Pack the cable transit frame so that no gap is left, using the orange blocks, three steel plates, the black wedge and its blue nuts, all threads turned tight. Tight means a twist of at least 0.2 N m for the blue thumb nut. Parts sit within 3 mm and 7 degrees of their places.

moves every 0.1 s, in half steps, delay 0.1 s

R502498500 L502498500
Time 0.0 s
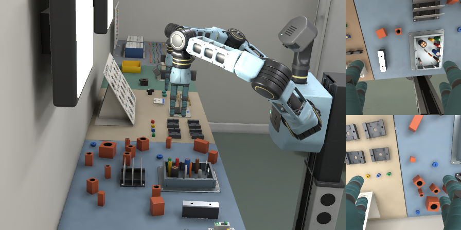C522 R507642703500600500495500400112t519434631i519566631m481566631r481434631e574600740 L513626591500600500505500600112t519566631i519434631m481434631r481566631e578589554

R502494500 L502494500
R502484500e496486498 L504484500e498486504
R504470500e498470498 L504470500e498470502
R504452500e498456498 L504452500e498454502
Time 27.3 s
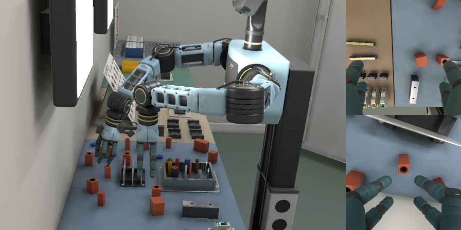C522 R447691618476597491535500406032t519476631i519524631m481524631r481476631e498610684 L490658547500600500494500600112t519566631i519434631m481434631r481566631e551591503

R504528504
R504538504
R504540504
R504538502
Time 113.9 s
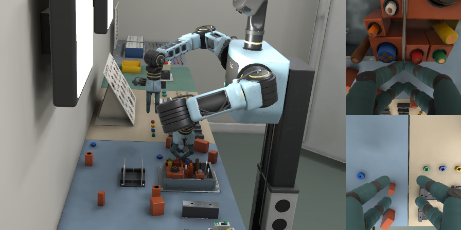C522 R488670702500600500494500600037t519473631i519527631m481527631r481473631e544599750 L521695642498593537400500494000t518508630i519496630m481493630r481507630e510620550

L500484496t500490495i500516491m500517491r500483491
L495464492498500500500m500517491r500483491e494472496
L465454478490500499500t500496497i500508494m500509494r500491494e490452493
L434458462480500499500t500506500i500494499m500495499r500505499
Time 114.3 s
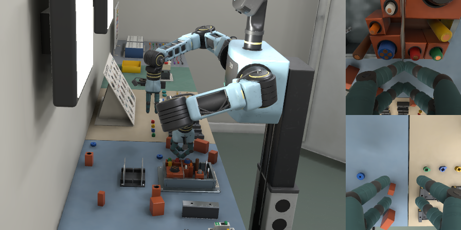C522 R487671702500600500494500600037t519473631i519527631m481527631r481473631e544599750 L520692642498593536400500494000t518507629i519496630m481494630r481505629e509618550

L399478446470500498500t500513501i500485501m500485501r500515501
L378496434464500498500t500512502i500484502m500485502r500516502
L366508428462500498500i500488502m500489502r500511502
L368512426462500498500t500502501i500495501m500496501
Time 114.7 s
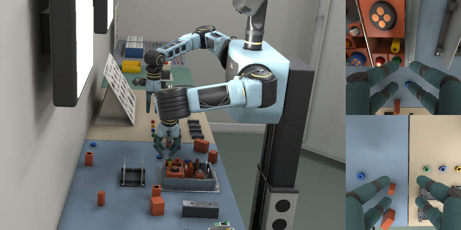C522 R488670702500600500494500600037t519473631i519527631m481527631r481473631e544599750 L503689632499598520400500494019t518518631i519484630m481483630r481518630e508610549

L390510435466500500500i500499501r500500501
L417508451474500500500t500498500i500501500m500501500
L452504469484500501500m500502500r500498500
L477502485i500502500
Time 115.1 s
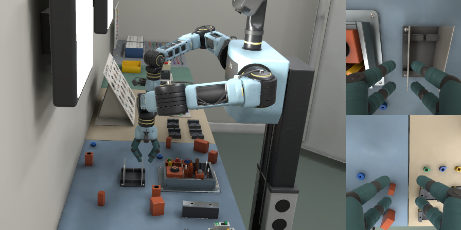C522 R487671702500600500494500600037t519473631i519527631m481527631r481473631e544599750 L485691622501600502400501494021t518519631i519481631m481481631r481519631e507608552

L494500494496500502500t500499500r500498500
Lt500499500m500501500
hold
Lm500501500r500499500
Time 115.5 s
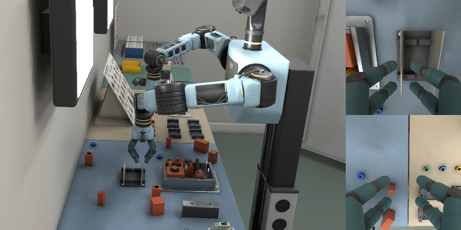C522 R488670702500600500494500600037t519473631i519527631m481527631r481473631e544599750 L483691621500600500400500494018t518517631i519483631m481482631r481517631e507608554

L504506496t500499500i500501500m500501500r500499500
L508518495r500499500
L510530493
L508536495
L506536494
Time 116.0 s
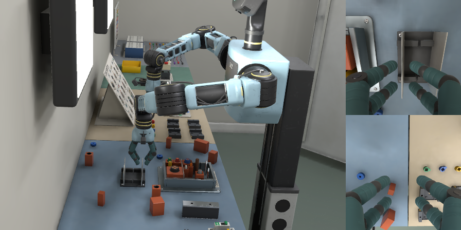C522 R488671702500600500494500600037t519473631i519527631m481527631r481473631e544599750 L484694620500600500400500494017t518516631i519484631m481483631r481516631e507610554

L504536496
L502528498t500495500i500505500m500504500r500495500
hold
Lt500495500i500505500m500504500r500495500
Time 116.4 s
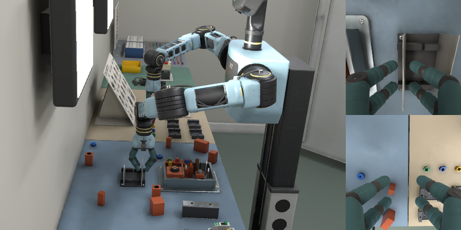C522 R488671702500600500494500600037t519473631i519527631m481527631r481473631e544599750 L484700620500600500400500494015t518516631i519484631m481484631r481516631e507612555

L502500498t500495500i500505500m500504500r500495500
Lt500495500i500505500m500504500r500495500
Lt500495500i500505500m500504500r500495500
Lt500495500i500505500m500504500r500495500
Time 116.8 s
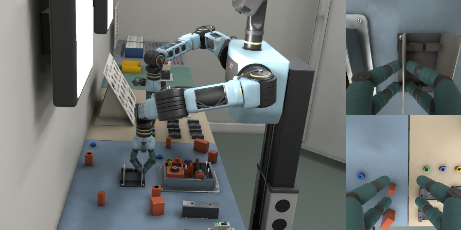C522 R488671702500600500494500600037t519473631i519527631m481527631r481473631e544599750 L484700620500600500400500494001t518508631i519491631m481489631r481509631e507613555

Lt501500500i500500499m500504501r500498500
Lt500498499i500503499m500501500r500498499
Lt500491495i500515493m500512494r500487493
Lt500483491i500526486m500522487r500476486
Lt500479488i500532480m500529481r500470480
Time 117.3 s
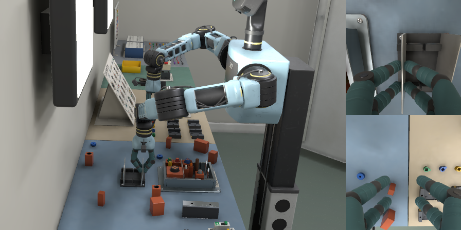C522 R488671702500600500494500600037t519473631i519527631m481527631r481473631e544599750 L484700620500600500400500494000t518507631i519492631m481491631r481507631e507613555

L502484498
L502460498i500530480
L506430498e497458488
L512408499
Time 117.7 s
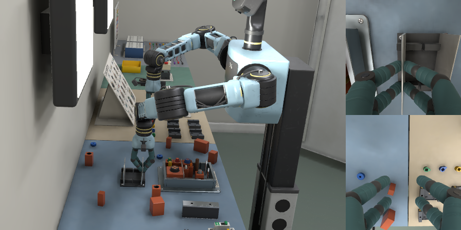C522 R487671702500600500494500600037t519473631i519527631m481527631r481473631e544599750 L484698620500600500400500494000t518506630i519493631m481493630r481506630e507612554

L534406500
L572420502
L610444507500500500500
L640470509
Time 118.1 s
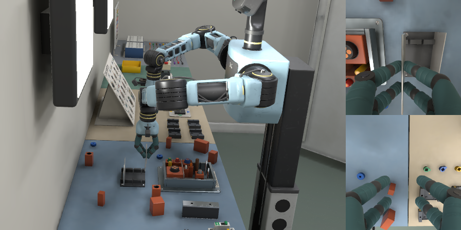C522 R488671702500600500494500600037t519473631i519527631m481527631r481473631e544599750 L488684621500600500400500494000t518506630i519493631m481493630r481506630e507603551

L658486510
L666496510
L666500508e492504534
L666500508e491508552
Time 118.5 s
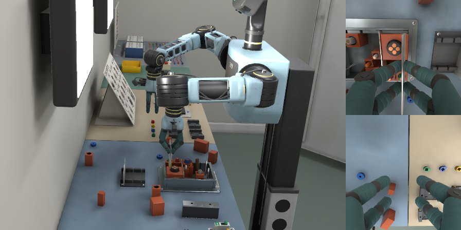C522 R488670702500600500494500600037t519473631i519527631m481527631r481473631e544599750 L512680622499600500400499494000t518506630i519493631m481493630r481506630e507601550

L646504507
L614508505
L572512502
L538508500
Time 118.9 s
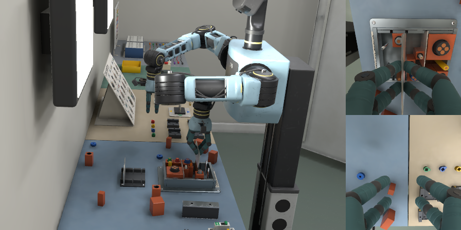C522 R488670702500600500494500600037t519473631i519527631m481527631r481473631e544598750 L537681624499600500400499494000t518506630i519493631m481493630r481506630e505603559

hold
hold
hold
hold
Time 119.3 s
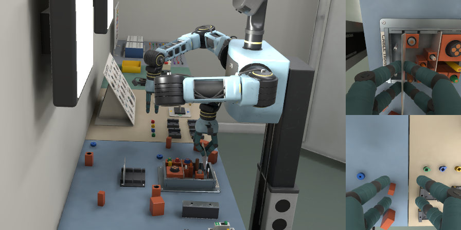C522 R488671701500600500494500600037t519473631i519527631m481527631r481473631e544598750 L541682624500600500400500494000t518506630i519493631m481493630r481506630e505604561

hold
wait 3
L502500498502500498500
L502500496506500494500
L500502496508500493500
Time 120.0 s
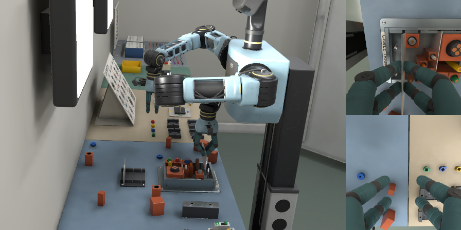C522 R488671702500600500494500600037t519473631i519527631m481527631r481473631e544598750 L541682625501600501400501494000t518506630i519493631m481493630r481506630e505605560

L500504494511500491500
L500506494509500491500
L500510494
L502512496
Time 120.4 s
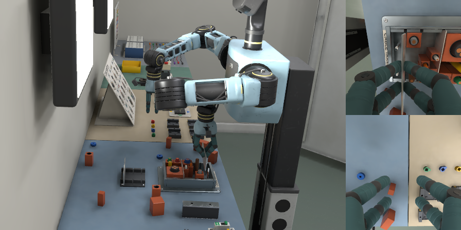C522 R488670701500600500494500600037t519473631i519527631m481527631r481473631e544598750 L541683624506600506400506494000t518506630i519493631m481493630r481506630e506606556

L502512498t500481490m500528481r500472482
L502512498
L502512498
L502514498
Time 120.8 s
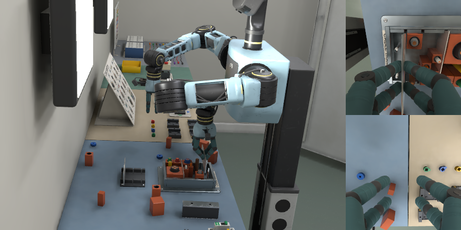C522 R488671702500600500494500600037t519473631i519527631m481527631r481473631e544598750 L541685624507600506400507494000t518506631i519493631m481493630r481506631e506607555

L502514498
L502514498
L502514498
L502512498
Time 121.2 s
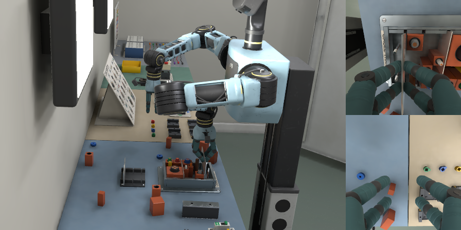C522 R488671702500600500494500600037t519473631i519527631m481527631r481473631e544598750 L541688624507600506400507494000t518506631i519493631m481493630r481506631e506609555

L502512498
L502512498
L502512496
L502512494
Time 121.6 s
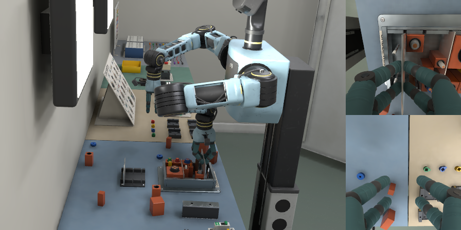C522 R488671702500600500494500600037t519473631i519527631m481527631r481473631e544598750 L541690624507600506400507494000t518506631i519493631m481493630r481506631e507610556

L503508490
L502506492
L504506496496500500500
L504506500492500500500
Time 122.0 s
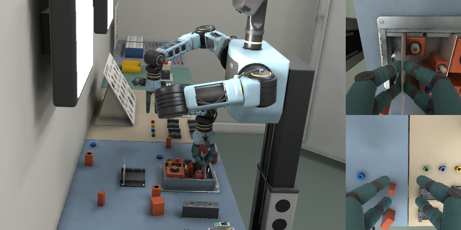C522 R488671702500600500494500600037t519473631i519527631m481527631r481473631e544598750 L541692623507600506400507494000t518506631i519493631m481493630r481506631e507611555

L502506502490500499500
L502506502492500500500
L502508502494500500500
L502510502
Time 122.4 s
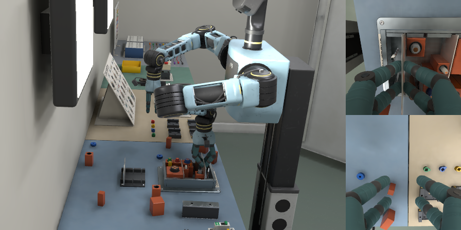C522 R488671702500600500494500600037t519473631i519527631m481527631r481473631e544598750 L541693623507600501400507494000t518506631i519493631m481493630r481506631e506612558

L502510500
L502510500
L502510500
L502510500
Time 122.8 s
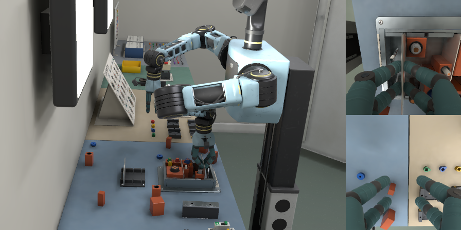C522 R488671702500600500494500600037t519473631i519527631m481527631r481473631e544598750 L541695624507600500400507494000t518506631i519493631m481493630r481506631e506613560

L502510498
L502508498
hold
hold
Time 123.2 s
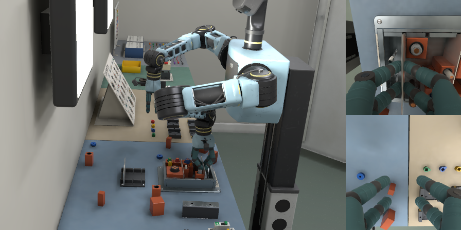C522 R488671702500600500494500600037t519473631i519527631m481527631r481473631e544598750 L541697624507600500400507494000t518506631i519493631m481493630r481506631e507614560

hold
L504500498t500486493i500524486m500523487r500478488
L506500498t500495498i500509496m500508496r500492497
Lt500501500i500499500m500499500r500501500
Lt500503500i500497500m500497500r500503500
Lt500505500i500495500m500495500r500505500
